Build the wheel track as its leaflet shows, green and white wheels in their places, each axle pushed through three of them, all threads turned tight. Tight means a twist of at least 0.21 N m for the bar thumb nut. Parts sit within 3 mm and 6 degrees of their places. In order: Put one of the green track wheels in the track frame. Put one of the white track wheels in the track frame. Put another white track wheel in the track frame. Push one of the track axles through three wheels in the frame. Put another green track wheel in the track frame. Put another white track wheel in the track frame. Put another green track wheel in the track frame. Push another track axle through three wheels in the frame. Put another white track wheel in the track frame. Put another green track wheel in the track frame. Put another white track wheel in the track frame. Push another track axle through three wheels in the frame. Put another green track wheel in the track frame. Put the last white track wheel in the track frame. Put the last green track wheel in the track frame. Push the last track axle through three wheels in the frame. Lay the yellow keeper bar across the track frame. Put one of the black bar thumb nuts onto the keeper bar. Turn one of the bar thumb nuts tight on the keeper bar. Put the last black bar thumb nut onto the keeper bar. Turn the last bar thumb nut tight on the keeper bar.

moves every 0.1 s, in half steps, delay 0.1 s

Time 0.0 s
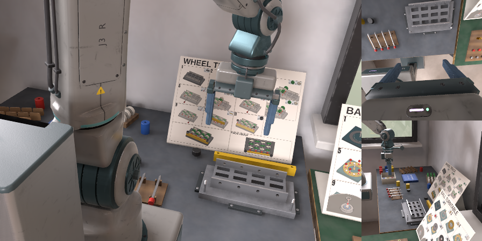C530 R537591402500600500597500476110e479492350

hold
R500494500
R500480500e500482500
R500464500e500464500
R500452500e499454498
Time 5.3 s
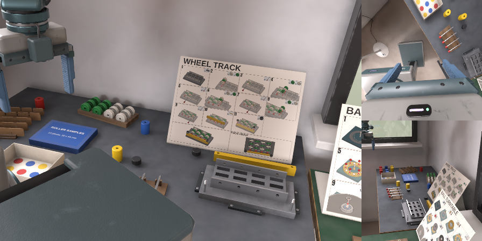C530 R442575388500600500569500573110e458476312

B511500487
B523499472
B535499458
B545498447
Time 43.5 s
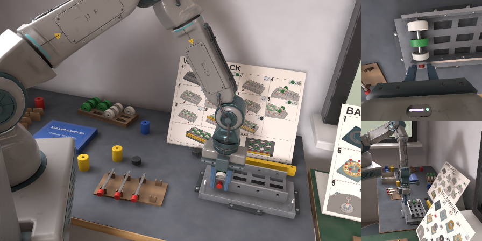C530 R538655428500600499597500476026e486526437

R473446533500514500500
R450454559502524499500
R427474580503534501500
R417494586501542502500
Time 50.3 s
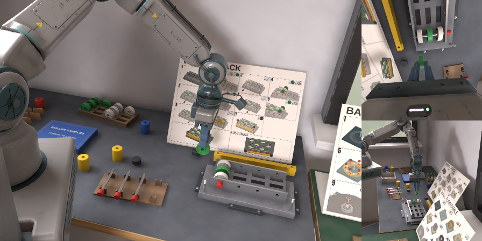C530 R530638453500600499473499404013e457528461

R595500413500496500500e584522457
R589502419499496498500e577524457
R565512441e558526469
R537522465502498499500e538526481
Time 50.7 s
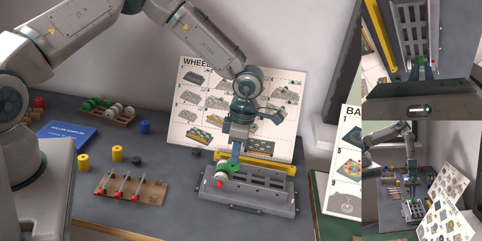C530 R550639435500600499475499403013e475532452

R515530486e522524494
R504532495e513520499
R500522500e506512501
Re501506502
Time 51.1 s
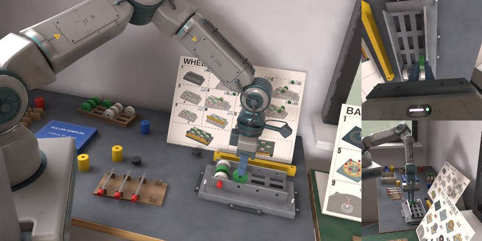C530 R553645432500600500476500403013e481538449

hold
hold
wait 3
R500504500
R502508499
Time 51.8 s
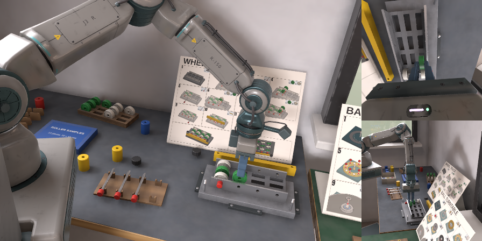C530 R553645432500600500476500403013e481538450

R502510499
R500510500
R500510500
R500510500
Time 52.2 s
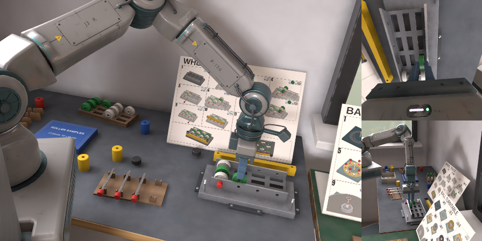C530 R553647432500600500476500403013e482539450

hold
hold
hold
hold
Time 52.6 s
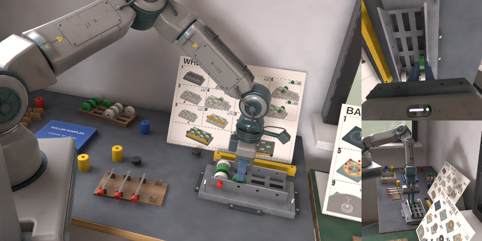C530 R553649432500600500476500403013e482540450

hold
R500506500
R499512498500500500510
R500510500500500500507
hold
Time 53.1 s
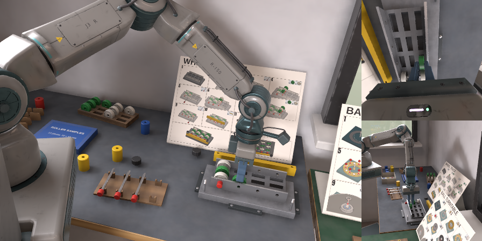C530 R553650432500600500476500403019e483541450

R500500500
hold
hold
R500486500
R493474504
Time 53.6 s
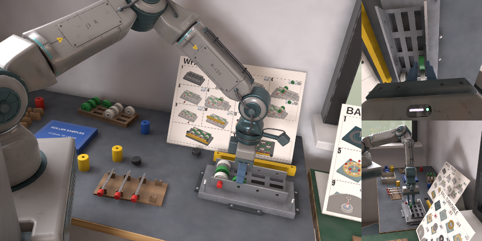C530 R553650432500600500476500403020e483541450

R462472533500502500500
R426482562498504501500
R403490583498504501500
R398496586500504500500
